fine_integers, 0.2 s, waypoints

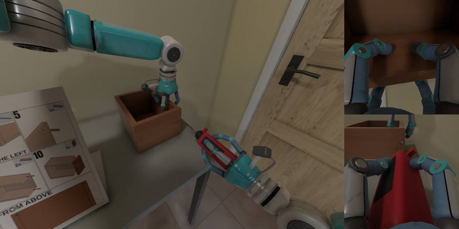R 423 19 92, 56 83 2, 60 -39 -70, 35, tips 0 -25 122, 23 0 123, 0 23 123, -25 0 123. L 567 229 102, 12 14 -98, -20 97 12, 42, tips 0 27 123, 26 0 122, 0 -27 123, -27 0 123. Base. Head 22 35. Camera 158 33 371, 75 31 -58, 38 -93 0
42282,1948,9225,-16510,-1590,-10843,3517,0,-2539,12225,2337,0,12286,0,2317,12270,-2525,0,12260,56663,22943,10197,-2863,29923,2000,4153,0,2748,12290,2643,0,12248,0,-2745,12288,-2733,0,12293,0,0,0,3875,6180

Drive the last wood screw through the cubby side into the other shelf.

42194,1732,9332,-16515,-1590,-10842,2024,0,170,10722,-1458,0,9680,0,-1385,9672,1281,0,9757,56638,22920,10421,-2858,29928,2001,4679,0,3012,12290,3083,0,12249,0,-2991,12289,-3005,0,12294,22,0,-3,3872,6183
